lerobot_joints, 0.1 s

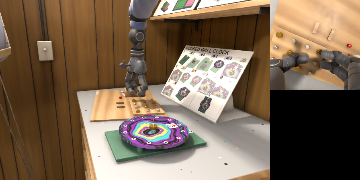R joints 91 13 -110 101 -69 -3 78, 669 83 56, -1 2 -100, -17 98 2, 27, tips 0 -26 159, 15 24 160, -15 24 160. Torso joints 762. Camera 385 -804 337, 29 92 -27, 95 -30 0
{"j1.pos": 91.0, "j2.pos": 12.7, "j3.pos": -110.3, "j4.pos": 101.2, "j5.pos": -68.8, "j6.pos": -2.7, "j7.pos": 77.8, "grip.pos": 18, "thumb_x.pos": 0.0, "thumb_y.pos": -25.6, "thumb_z.pos": 158.7, "index_x.pos": 15.2, "index_y.pos": 24.2, "index_z.pos": 159.9, "middle_x.pos": -15.2, "middle_y.pos": 24.2, "middle_z.pos": 160.2, "t1.pos": 762.3}

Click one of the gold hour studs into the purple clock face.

{"j1.pos": 89.2, "j2.pos": 11.2, "j3.pos": -110.8, "j4.pos": 98.8, "j5.pos": -67.6, "j6.pos": -3.6, "j7.pos": 75.7, "grip.pos": 18, "thumb_x.pos": 0.0, "thumb_y.pos": -25.8, "thumb_z.pos": 158.5, "index_x.pos": 15.2, "index_y.pos": 24.3, "index_z.pos": 159.9, "middle_x.pos": -15.2, "middle_y.pos": 24.3, "middle_z.pos": 160.2, "t1.pos": 771.2}
